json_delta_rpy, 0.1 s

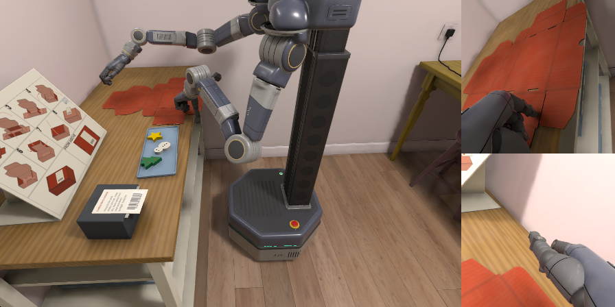R 733 -181 840, 10 20 -98, 89 42 17, 0, tips 64 95 79, 23 81 105, 5 84 111, -13 78 106, -31 69 91. L 396 -15 775, 1 -1 -100, -62 78 -2, 67, tips 15 12 123, 15 -97 126, 6 -44 75, -10 -40 66, -21 -39 60. Base. Camera 240 919 1310, -1 -78 -63, -100 3 -2

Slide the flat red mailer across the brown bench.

{"left": {"position": {"x": 2.0, "y": 0.1, "z": 8.0}, "grip": 0.68}}
